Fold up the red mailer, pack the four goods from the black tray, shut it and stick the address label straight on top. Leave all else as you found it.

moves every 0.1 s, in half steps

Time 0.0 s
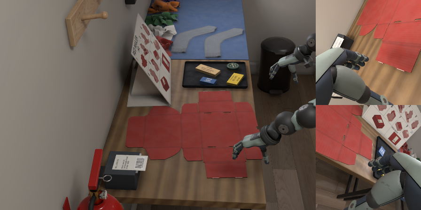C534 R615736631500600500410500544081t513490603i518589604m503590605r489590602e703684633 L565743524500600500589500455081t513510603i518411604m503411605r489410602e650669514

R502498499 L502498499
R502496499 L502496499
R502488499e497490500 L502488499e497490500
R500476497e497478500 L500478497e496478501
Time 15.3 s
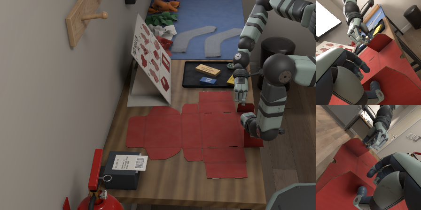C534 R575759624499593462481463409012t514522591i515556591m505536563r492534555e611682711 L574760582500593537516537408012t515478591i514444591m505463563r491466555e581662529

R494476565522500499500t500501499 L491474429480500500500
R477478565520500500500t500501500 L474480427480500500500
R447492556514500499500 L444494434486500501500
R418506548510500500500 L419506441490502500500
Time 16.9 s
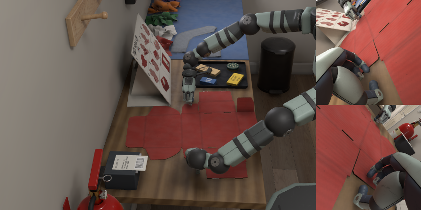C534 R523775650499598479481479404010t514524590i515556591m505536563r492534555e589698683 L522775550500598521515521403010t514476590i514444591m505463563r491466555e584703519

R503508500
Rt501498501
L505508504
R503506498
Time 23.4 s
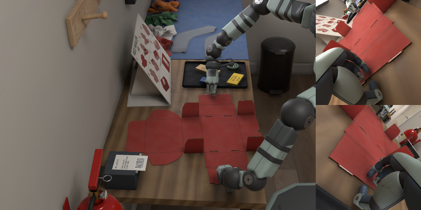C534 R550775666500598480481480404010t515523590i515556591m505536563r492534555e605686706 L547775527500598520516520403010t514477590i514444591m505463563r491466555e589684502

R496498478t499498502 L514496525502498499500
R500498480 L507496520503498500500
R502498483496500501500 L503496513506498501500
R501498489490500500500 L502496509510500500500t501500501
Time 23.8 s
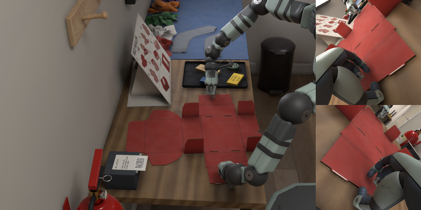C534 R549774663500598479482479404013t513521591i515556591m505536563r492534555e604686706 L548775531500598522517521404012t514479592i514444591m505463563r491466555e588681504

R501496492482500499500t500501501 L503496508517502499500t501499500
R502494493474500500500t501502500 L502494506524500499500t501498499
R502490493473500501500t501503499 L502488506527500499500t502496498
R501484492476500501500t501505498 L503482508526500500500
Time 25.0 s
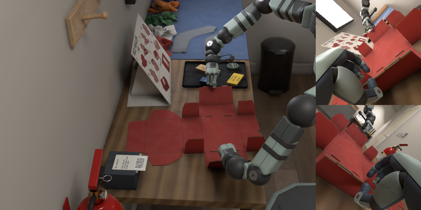C534 R549758653500590456483456412006t515528586i515556591m505536563r492534555e609685709 L549758541500590544517544412006t515473586i514444591m505463563r491466555e592678499

R502484450509500498500t501501502e490486493 L501482547492500499500t500499502
R503490465510500500500t500499502 L502490536490500500500t500501503
R503498500511500501500t500497503 L503498500488500501500t499503503
R504506538513500500500t499496503 L504508462487500500500t499503503
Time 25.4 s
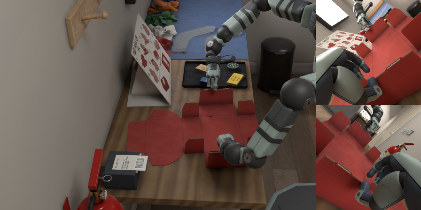C534 R549756647500593463482463409005t516529587i515556591m505536563r492534555e608682708 L548756547500593538517537409005t515472589i514444591m505463563r491466555e589669505

R504518558516500501500t499495504 L502518440484500499500t499504503
R504524560516498501500t499495503 L502524438486502501500t499504502
R503518546504490502500t500495503 L500518454498510504500t500504502
R501504527489482506500t500498501 L502504473510518507500t500502500
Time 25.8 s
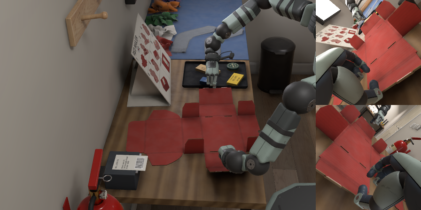C534 R549760659500595470485470406010t515524591i515556591m505536563r492534555e608681709 L548760535500595531514531406010t514476591i514444591m505463563r491466555e590672502

R502498519483480508500t500499500 L504498482516522508500
R502496516483480508500t500500499 L505498484518520507500t500500499
R502498509489488506500 L503500488511512504500
hold
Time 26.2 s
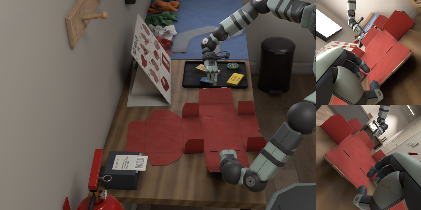C534 R549760661500592460499460408011t515523591i515556591m505536563r492534555e606685707 L549760532500591541500541409010t514477591i514444591m505463563r491466555e593685497

R503498500
R504498502500500500500
L504498502
hold
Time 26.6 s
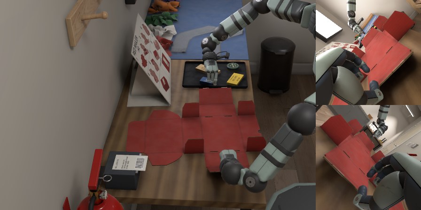C534 R549759662500591459500459409011t515523590i515556591m505536563r492534555e606685707 L549760532500591541500541409010t514477591i514444591m505463563r491466555e594685497

L503498500
R504498499
hold
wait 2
Lt500501501i500499502
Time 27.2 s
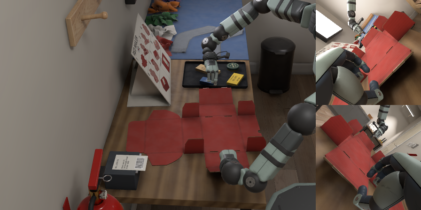C534 R549759662500591460499460409011t515523590i515556591m505536563r492534555e607685708 L548760532500591541500541409010t514477591i514444591m505463563r491466555e594685497

Lt500506507i499492509m499500507r500501504
Lt500517513i500480513m498488529r500499521
Lt501528512i502473511m498469540r498477542
Lt500528506i503476504m499451534r497454543
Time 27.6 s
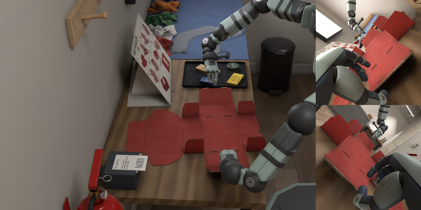C534 R549759662500591460499460409011t515523590i515556591m505536563r492534555e607685708 L548760532500591541500541409052t515498604i515420606m503447597r490459588e593685496

Lt498518500i504488500m500462516r497446525
Li502495499m500473503r500466507
Lr501484498
Lr501493499
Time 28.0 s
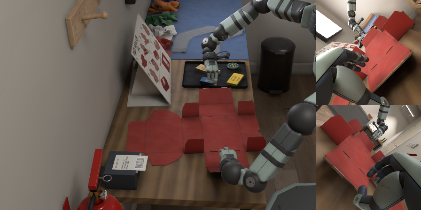C534 R549759662500591460499460409011t515523590i515556591m505536563r492534555e607685708 L548760532500591541500541409081t513510603i517412605m503412606r489414603e594685497

hold
hold
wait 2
Rt500498503i499503505m500500503r500499501
Rt500489511i499514512m499501517r500498512
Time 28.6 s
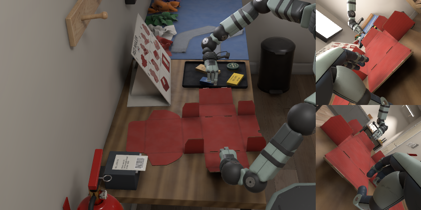C534 R549759662500591460499460409013t515522592i514558594m505536564r492534556e607685708 L548760532500591541500541409081t513510603i517412605m503411606r490410602e594685497

Rt501479514i501526513m498519535r499507532
Rt501474510i502526507m498546538r498537545
Rt499477503i502518501m499546526r498552535
Rt498486499i503508499m500535509r499545516
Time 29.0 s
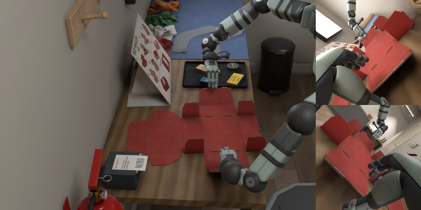C534 R549759662500591460499460409075t515494604i515587604m503578606r490571604e607685708 L548760532500591541500541409081t513510603i517412605m503411606r490410602e594685497

Ri502504499m500518500r500528501
Rt498497499i502502500r500513498
hold
Rm500501500
